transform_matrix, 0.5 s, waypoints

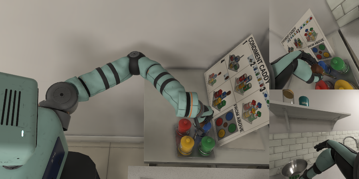R 461 -207 347, 68 53 -51, 72 -58 37, 81, tips 13 -10 103, 18 89 104, 3 89 105. L 565 262 153, 0 0 -100, -78 -63 0, 28, tips 13 -19 105, 20 -59 106, 5 -60 106. Base. Camera 387 -188 874, -9 63 -77, 99 13 -2
right matrix: 0.103 0.724 0.682 0.461 0.621 -0.582 0.525 -0.207 0.777 0.369 -0.510 0.347; gripper: 0.081; thumb: 0.013 -0.010 0.103; index: 0.018 0.089 0.104; middle: 0.003 0.089 0.105
left matrix: 0.631 -0.776 0.000 0.565 -0.776 -0.631 -0.005 0.262 0.004 0.003 -1.000 0.153; gripper: 0.028; thumb: 0.013 -0.019 0.105; index: 0.020 -0.059 0.106; middle: 0.005 -0.060 0.106
base: 0.000 0.000 0.000

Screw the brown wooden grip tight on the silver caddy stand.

right matrix: 0.100 0.724 0.683 0.461 0.620 -0.582 0.526 -0.207 0.778 0.371 -0.507 0.347
left matrix: 0.702 -0.713 0.001 0.565 -0.713 -0.702 -0.001 0.262 0.001 0.000 -1.000 0.153; gripper: 0.010; thumb: 0.014 -0.031 0.101; index: 0.020 -0.053 0.104; middle: 0.005 -0.054 0.103
base: 0.000 0.000 -0.001
